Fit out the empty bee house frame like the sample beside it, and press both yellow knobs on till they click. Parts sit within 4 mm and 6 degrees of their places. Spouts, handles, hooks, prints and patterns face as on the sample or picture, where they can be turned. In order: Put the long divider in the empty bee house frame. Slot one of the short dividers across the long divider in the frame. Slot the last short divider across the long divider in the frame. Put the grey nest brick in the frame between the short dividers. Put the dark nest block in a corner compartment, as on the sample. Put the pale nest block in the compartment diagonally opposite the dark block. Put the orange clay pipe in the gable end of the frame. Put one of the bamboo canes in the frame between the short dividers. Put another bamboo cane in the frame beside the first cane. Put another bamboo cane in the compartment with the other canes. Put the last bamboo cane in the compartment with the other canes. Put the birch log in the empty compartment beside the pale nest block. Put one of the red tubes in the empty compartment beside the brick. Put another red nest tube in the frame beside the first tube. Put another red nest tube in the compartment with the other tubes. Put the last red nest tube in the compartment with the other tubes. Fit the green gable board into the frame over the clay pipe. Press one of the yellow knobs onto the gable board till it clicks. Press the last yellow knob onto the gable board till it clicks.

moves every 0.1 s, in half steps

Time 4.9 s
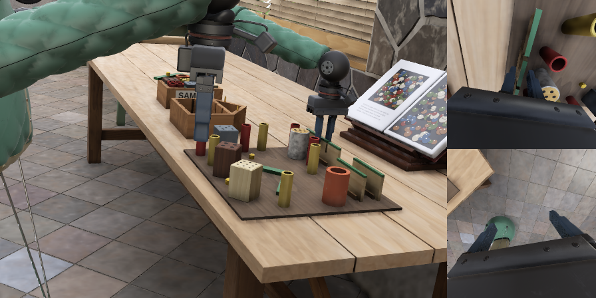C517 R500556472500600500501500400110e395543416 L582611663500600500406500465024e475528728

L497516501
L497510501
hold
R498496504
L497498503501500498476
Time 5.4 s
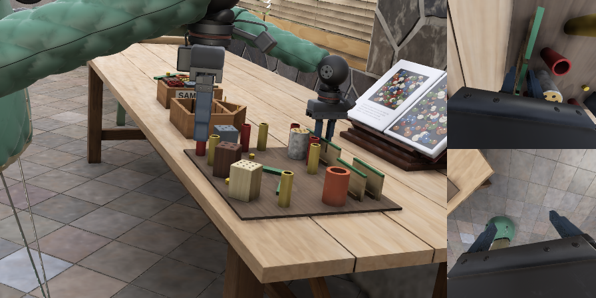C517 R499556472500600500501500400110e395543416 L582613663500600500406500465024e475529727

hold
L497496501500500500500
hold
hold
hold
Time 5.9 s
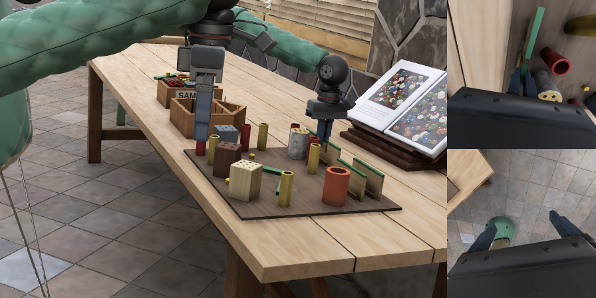C517 R499556472500600500501500400110e395543416 L581613663500600500406500465007e475529727

hold
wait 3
L497476503
L497452503
L499422502e502476486
L497406503e500466483
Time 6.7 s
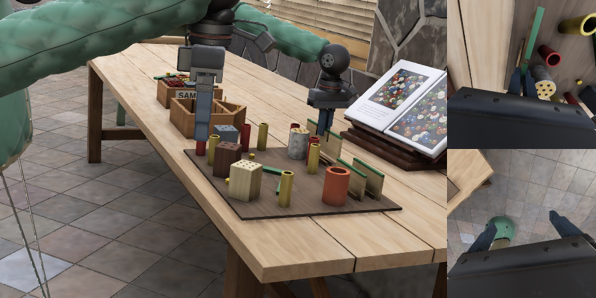C517 R500556472500600500501500400110e395543416 L582603663500600500406500465007e474525728

L485404509e493466495
L468420521e483470515
L445440540
L422454553
L410474563e445490577
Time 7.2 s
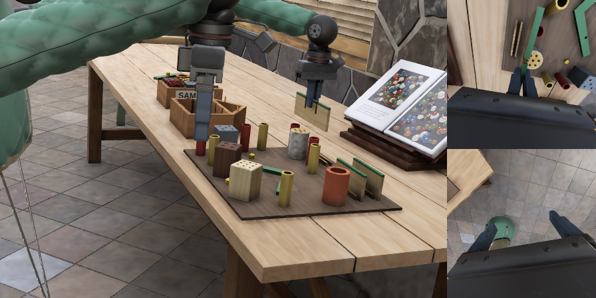C517 R499556473500600500501500400110e395543416 L569587671501600500406501465007e465515739

L405486565e444492574
L405492563499502502500e440498573
L406496561e439504570
L403500564e434508573
L403498564e433512570
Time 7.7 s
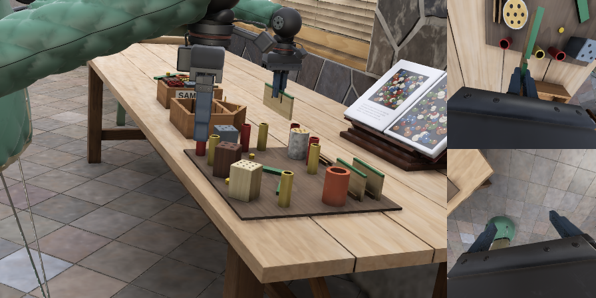C517 R499556472500600500501500400110e395544416 L545586687500600500406500466007e446513760

L402498566e429516568
L403498564e429518564
L405500565e425520562
L405498563e422524559
L405498565e418528558
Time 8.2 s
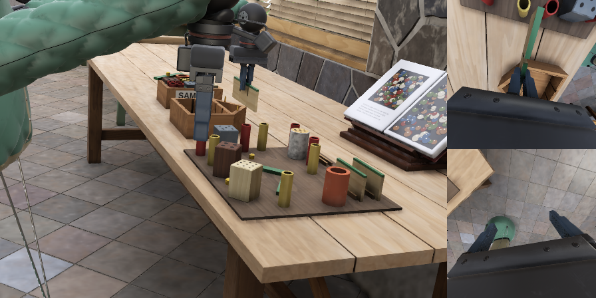C517 R499556472500600500501500400110e395543416 L521586703501600500406500466007e423518779

L405498563500502500500e418532553
L405500563e415534550
L405504563
L411508561
L420514554
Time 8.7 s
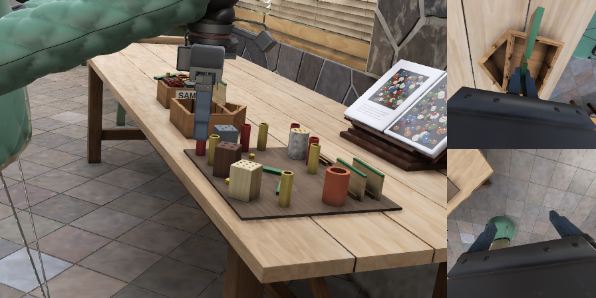C517 R499556473500600500501500400110e395543416 L498587718501600500406501467007e398529794

L438520542
L456524528
L474524515
R498498499 L486520507
L495510502
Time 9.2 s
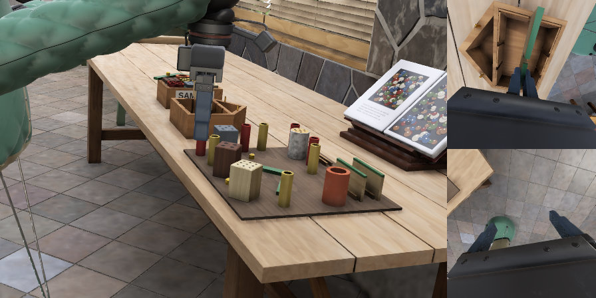C517 R500556473500600500501500400110e395543416 L490593724500600500406500467007e387537798

hold
hold
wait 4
L499498497
hold
hold
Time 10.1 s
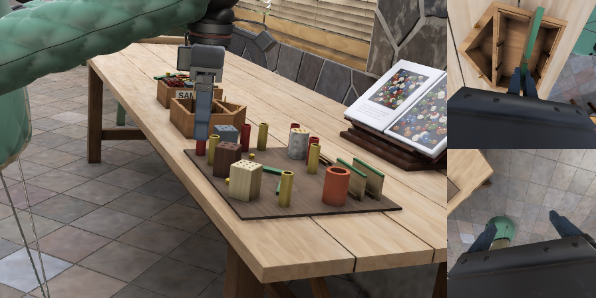C517 R499556473500600500501500400110e395543416 L490593723500600500406500467007e387537798

hold
L497500501500498500500
L497504503
L497510503500498500500
L497516501
L498526499e512494496
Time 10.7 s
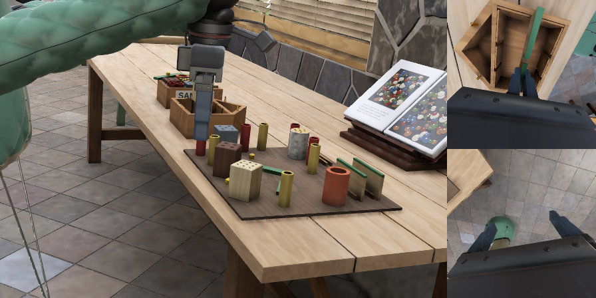C517 R499556473500600500501500400110e395543416 L490596724500600500406500466007e387538798

L498536499
L497546501
L497552501
L497550501
L498544499e513516499
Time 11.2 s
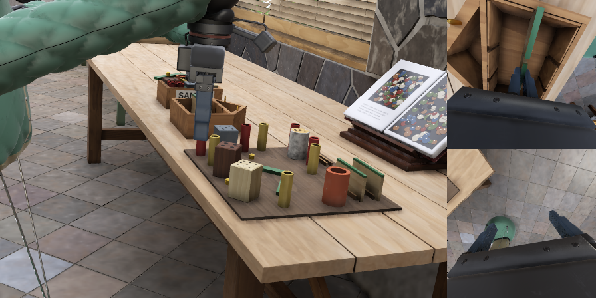C517 R499556473500600500501500400110e395543416 L490609724500600500406500466007e388540798

L497530501
L497518501
L498506499500500500500
hold
hold
hold
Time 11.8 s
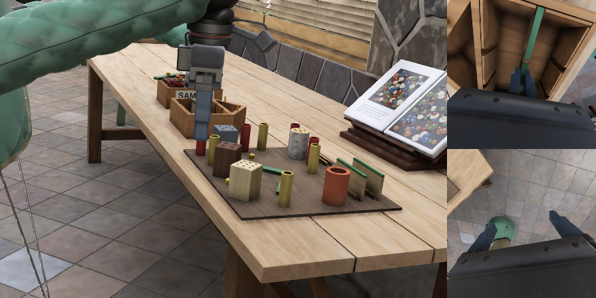C517 R499556472500600500501500400110e395543416 L490613724500600500406500466007e388542798

L497498501500500500514
hold
hold
hold
L498486499
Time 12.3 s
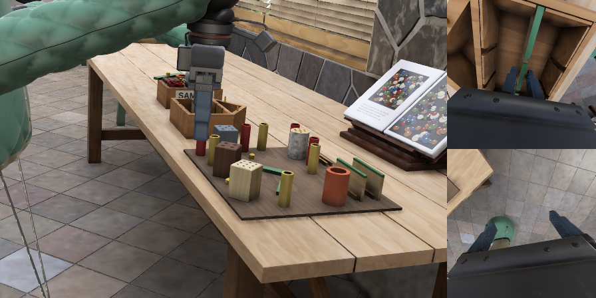C517 R499556473500600500501500400110e395543416 L489613724500600500406500466021e388542798

L498466499
L501450498
L505446493
L519452475
L537470450
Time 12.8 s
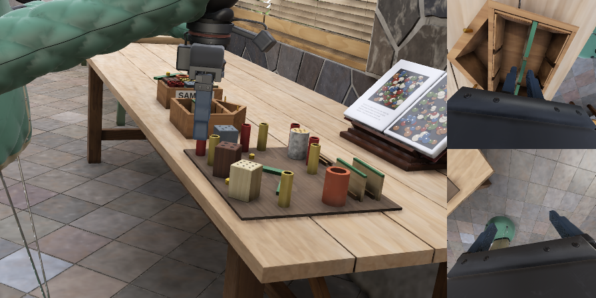C517 R499556473500600500501500400110e395543416 L492602720500600500406500466021e390539798

L557484428500500500503e599450463
L566492417e615448450
L570494412e615454445
L568496413e613462440
L568496413
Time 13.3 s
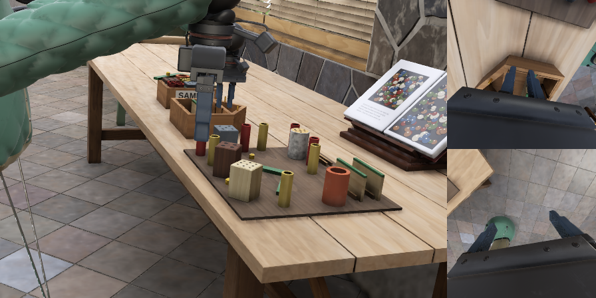C517 R500556472500600500501500400110e395543416 L510601699499600500406500465024e416528786

L568496413
L567498415
L570498414e600480424
L569498414e598480417
L569498416e592486416
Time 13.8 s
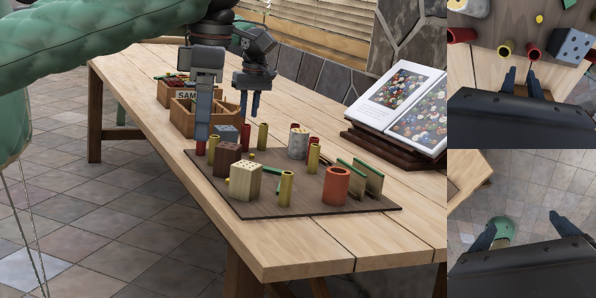C517 R500556472500600500501500400110e395543416 L528601676500600500406500465024e441522768

L567498415e588496415
L569498416e585500412
L569498416e582502408
L567496415e577502406
L568496411e578508398
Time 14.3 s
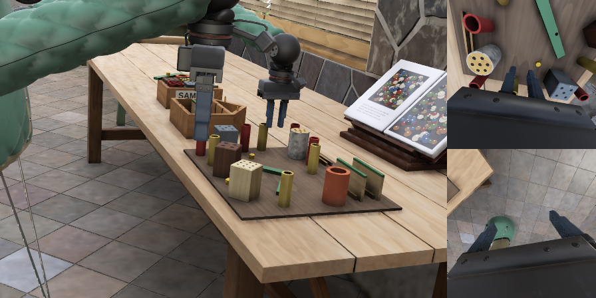C517 R499556472500600500501500400110e395543416 L547601653499600500406500465024e460520747

L569496414e572512397
L569496414e569516394
L569498416e566520391
L569498414e561520387
L569496416e557526385
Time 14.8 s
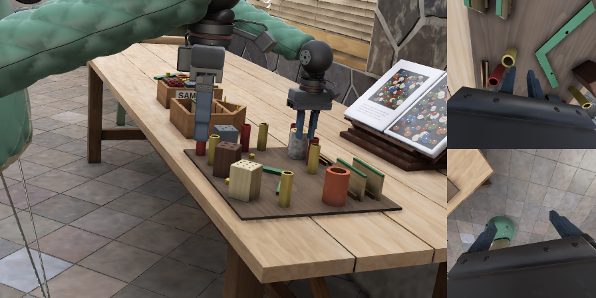C517 R499556472500600500501500400110e395543416 L565601630499600500406499465024e476521722

L567496415e553528381
L569496414e549532373
L569498416e544536369
L569498414e539540361
L561498423e531538364
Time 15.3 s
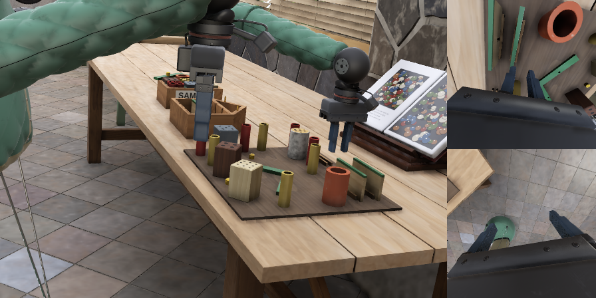C517 R500556472500600500501500400110e395543416 L584601607499600500406499465024e487527692

L553498433
L542498450
L526502467501502498500
L513502488
L505498498
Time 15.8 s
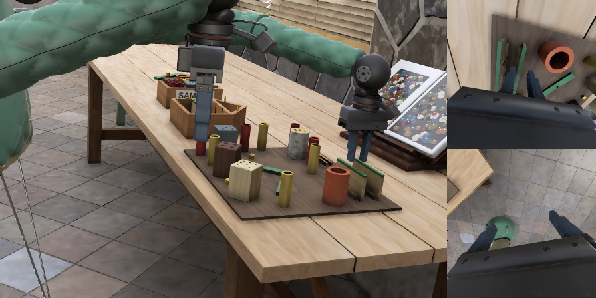C517 R499556472500600500501500400110e395543416 L592602597500600500406500466024e490532673

hold
L497496501
hold
hold
hold
hold
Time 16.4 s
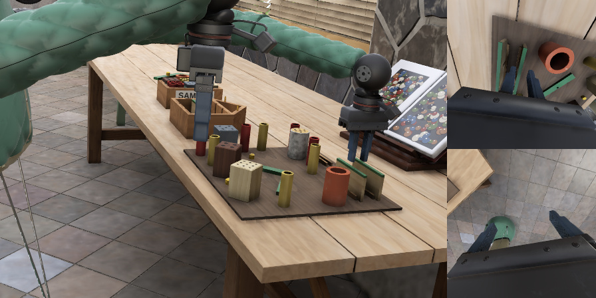C517 R499556472500600500501500400110e395543416 L592602597500600500406500466024e490532673

hold
hold
L496496505
hold
L496496505
hold
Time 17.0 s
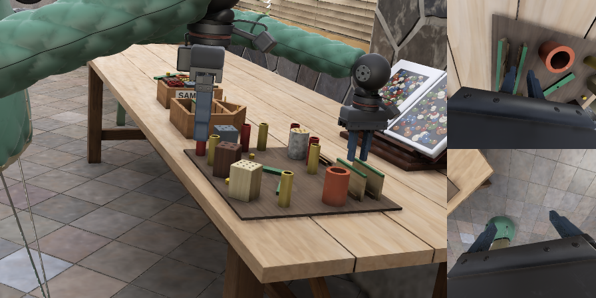C517 R499556472500600500501500400110e395543416 L592602597500600500406500466024e490532673

hold
L498514504
L500532506500498500500
L500546506
L498544504e504540474
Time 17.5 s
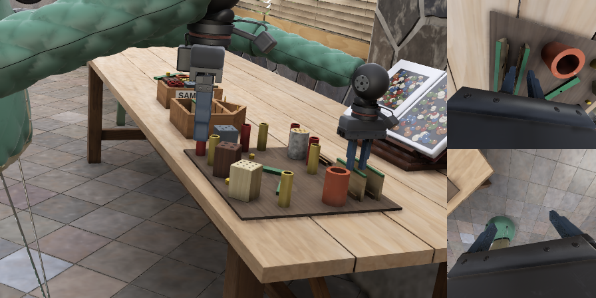C517 R499556472500600500501500400110e395543416 L592609598500600500406500465024e490536673

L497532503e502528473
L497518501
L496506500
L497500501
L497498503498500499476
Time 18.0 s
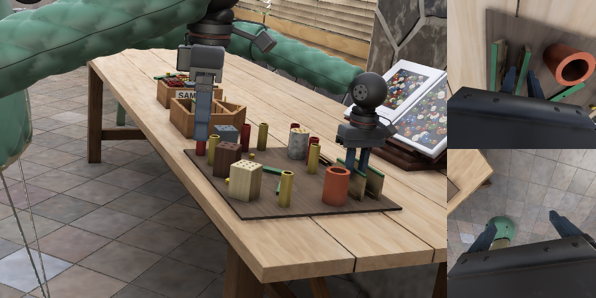C517 R499556472500600500501500400110e395543416 L592613598500600500406500465024e490538673

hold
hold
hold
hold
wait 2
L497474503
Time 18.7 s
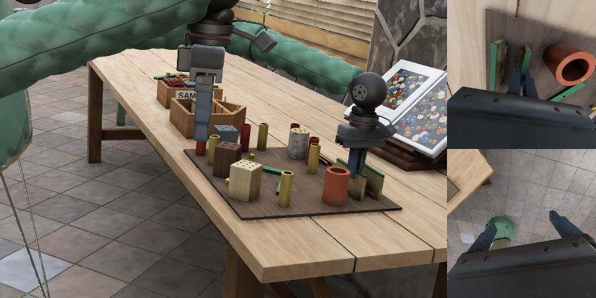C517 R499556472500600500501500400110e395543416 L592613598500600500406500465007e490538673

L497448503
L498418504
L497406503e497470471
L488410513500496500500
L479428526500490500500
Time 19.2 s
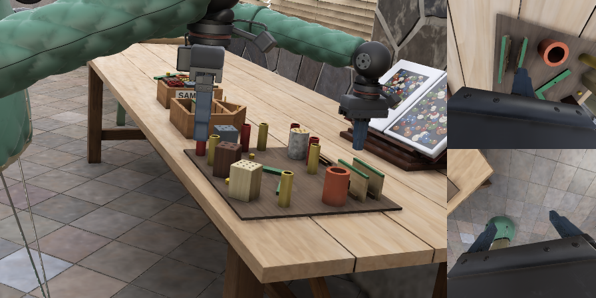C517 R499556472500600500501500400110e395543416 L591593599500600500407500464000e489528675

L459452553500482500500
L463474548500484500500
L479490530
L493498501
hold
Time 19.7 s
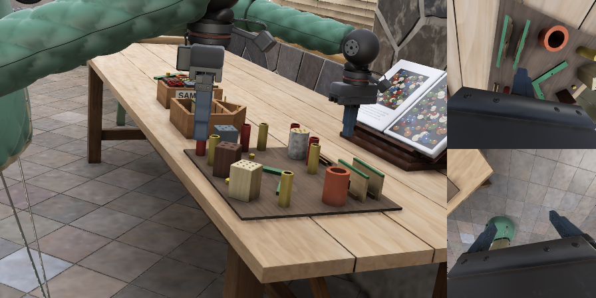C517 R499556472500600500501500400110e395543416 L586589606500600500410500456000e487523686

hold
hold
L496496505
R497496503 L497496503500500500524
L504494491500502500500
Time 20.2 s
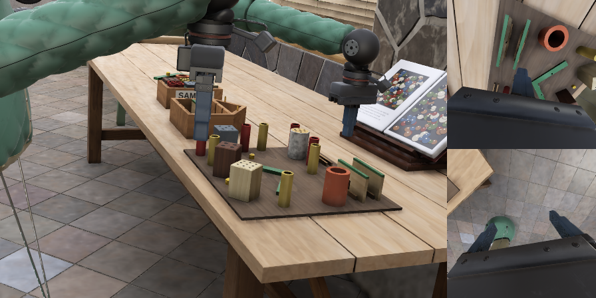C517 R499556472500600500501500400110e395543416 L586589606500600500410500456000e487523687

L516492476500506500500
L523500464500510500500
L529516460500512500500
L524538469500510500500
L514556482e509552441
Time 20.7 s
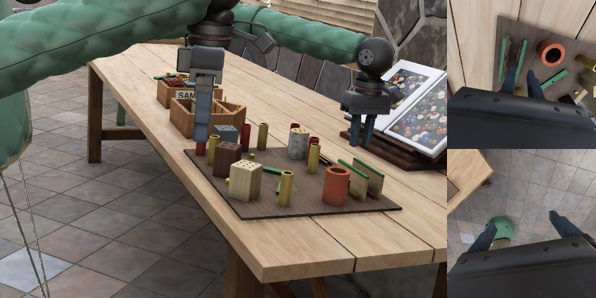C517 R499556472500600500501500400110e395543416 L592594597499600500407500463024e489529673

L504554495499502497500e509542461
L498536499
L497518501
L497504501500500500500
hold
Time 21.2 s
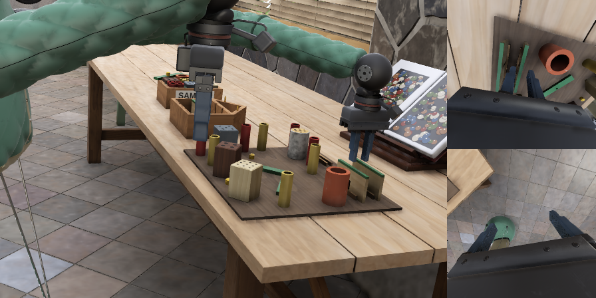C517 R499556472500600500501500400110e395543416 L593602596500600500407500464024e490533672

L497498501
hold
hold
hold
L497514501
L497532501
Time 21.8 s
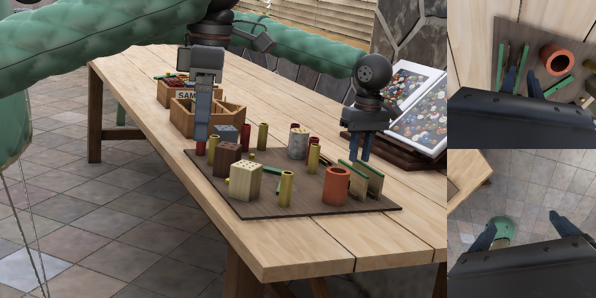C517 R499556472500600500501500400110e395543416 L593603596500600500407500464024e490534672

L497546501
L497542503
L497532503
L497520503
hold
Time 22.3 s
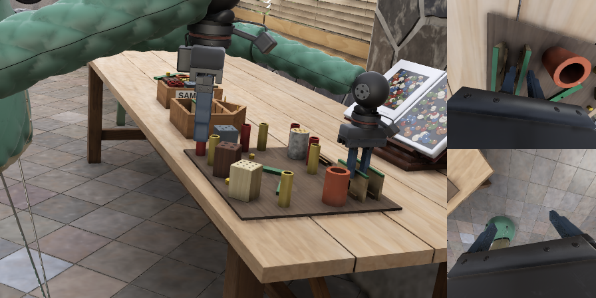C517 R499556472500600500501500400110e395543416 L593613596500600500407500464024e491540672

hold
L497496501
L497496501500500500476
hold
hold
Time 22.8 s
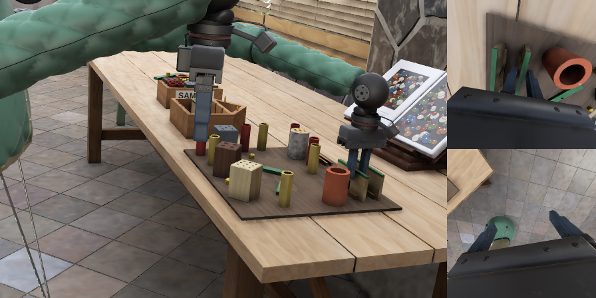C517 R499556472500600500501500400110e395543416 L593613596500600500407500464009e491540672

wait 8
L497496501
hold
hold
hold
L497474503e500500472
L497450503e501490470
